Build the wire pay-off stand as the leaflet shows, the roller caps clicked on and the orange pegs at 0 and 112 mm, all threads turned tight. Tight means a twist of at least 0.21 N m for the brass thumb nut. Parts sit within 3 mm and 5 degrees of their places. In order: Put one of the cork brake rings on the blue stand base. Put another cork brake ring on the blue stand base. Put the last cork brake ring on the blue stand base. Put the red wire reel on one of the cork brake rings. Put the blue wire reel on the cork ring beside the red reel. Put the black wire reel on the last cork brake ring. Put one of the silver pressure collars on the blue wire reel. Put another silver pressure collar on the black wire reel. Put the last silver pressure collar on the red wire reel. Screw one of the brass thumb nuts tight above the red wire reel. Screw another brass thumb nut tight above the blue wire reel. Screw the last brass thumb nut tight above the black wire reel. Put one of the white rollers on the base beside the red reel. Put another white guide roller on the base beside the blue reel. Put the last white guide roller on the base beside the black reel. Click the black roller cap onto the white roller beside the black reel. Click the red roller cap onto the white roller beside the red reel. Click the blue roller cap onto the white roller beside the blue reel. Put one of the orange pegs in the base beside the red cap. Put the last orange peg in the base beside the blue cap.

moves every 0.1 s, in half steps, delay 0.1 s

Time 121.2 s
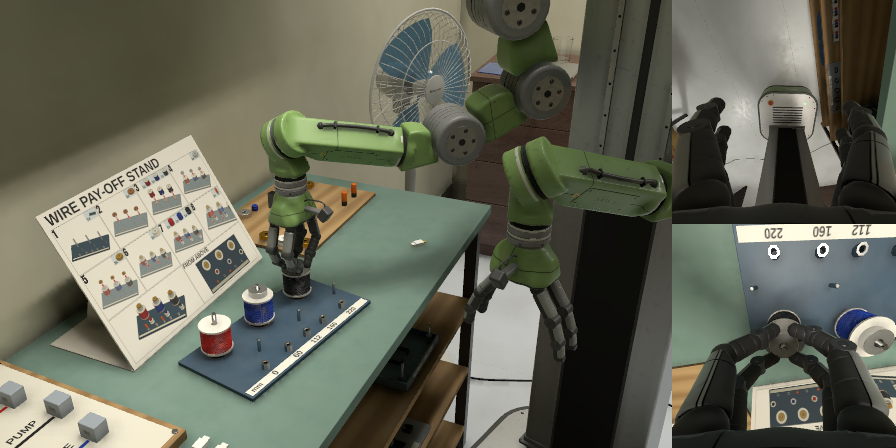C526 R481667547500600500441500419007t519489646i518512646m482513646r482487646e556610563 L569654472500600500426500567126t518574647i518426647m482426647r482574647e640606498

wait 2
Rt500502499i501496499m501497499r501504499
R503498499t500499500i500500501m500500501r500500501
Ri500501500m500501500r500499500
Rt500499500i500502500m500502500r500498500
Rt500498500i500502500
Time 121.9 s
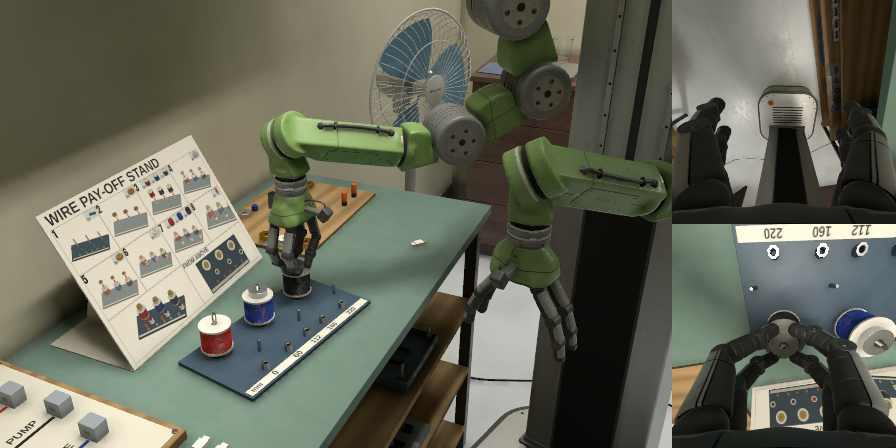C526 R481667547500600500441500419010t519487646i518513646m482514646r482486646e556610563 L569654472500600500426500567126t518574647i518426647m482426647r482574647e640606498

Rt500497500i500503500m500503500r500497500
Rt499492500i500508500m500507500r500492500
Rt499491500i500510500m500509500r500491500
Rt499493501m500507501r500491501
